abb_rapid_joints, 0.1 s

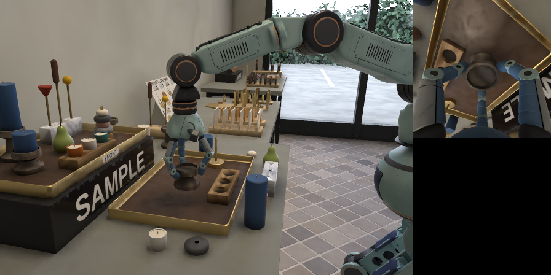R joints -41 57 46 -6 71 27, 495 440 100, -2 -2 -100, 97 26 -2, 57, tips 0 -36 146, 32 19 146, -32 18 147. Torso joints 261. Base. Camera 74 1124 428, 45 -84 -29, -88 -47 1
MoveAbsJ [-40.8,57.5,46.1,-6.1,71.3,27.4], vmax, fine, tool0;
g_MoveTo 57.5;
Set_thumb [0.0,-36.4,146.4];
Set_index [31.9,18.6,146.4];
Set_middle [-31.9,18.5,146.6];
Set_torso [261.1];
Set_base [0.0,0.0,0.0];

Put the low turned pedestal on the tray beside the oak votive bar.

MoveAbsJ [-41.7,62.9,37.9,-6.1,73.7,28.0], vmax, fine, tool0;
g_MoveTo 42.6;
Set_thumb [0.0,-21.3,141.9];
Set_index [10.2,8.1,138.4];
Set_middle [-10.0,5.5,138.1];
